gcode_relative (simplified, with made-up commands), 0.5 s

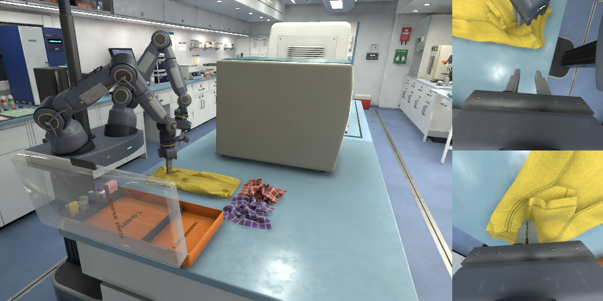R 380 84 29, 0 1 -100, 77 -63 -1, 2. L 329 236 114, 0 -42 -91, -99 -15 7, 31. Base. Camera 1077 -946 579, -35 87 -34, 93 38 2

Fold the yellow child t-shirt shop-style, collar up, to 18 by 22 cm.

T1 G91 G1 X-7.2 Y4.9 Z0.4 A-0.4 B0.0 C5.9 S3.2
